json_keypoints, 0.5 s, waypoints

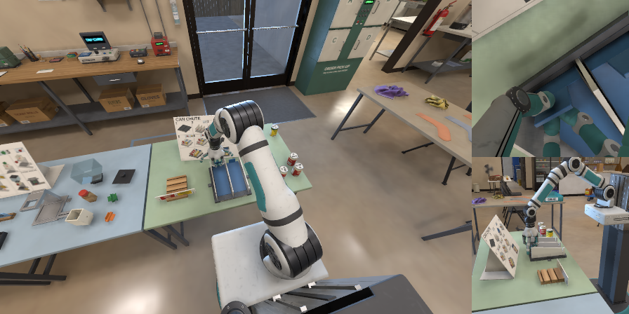R 637 123 75, 0 -1 -100, -100 0 0, 10, tips 0 -6 145, 102 -33 135, 7 14 144, -8 14 144, -100 -33 136. Base. Camera 17 168 879, 61 -16 -77, -26 -97 0
{"arm": {"points": [637.5, 124.5, 195.3, 652.4, 123.4, 75.3, 622.4, 123.5, 75.4], "thumb": [0.0, -6.2, 144.9], "index": [101.5, -33.3, 135.1], "middle": [7.4, 14.3, 144.1], "ring": [-8.2, 14.4, 144.4], "little": [-100.0, -32.6, 135.7]}, "base": [0.0, 0.0, 0.000]}

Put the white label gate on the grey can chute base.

{"arm": {"points": [637.8, 124.6, 208.4, 661.8, 123.4, 88.4, 613.6, 123.6, 88.4], "thumb": [0.0, -20.8, 146.3], "index": [112.1, -36.5, 129.5], "middle": [14.3, 19.2, 146.3], "ring": [-12.8, 17.9, 146.7], "little": [-112.6, -36.3, 129.4]}}
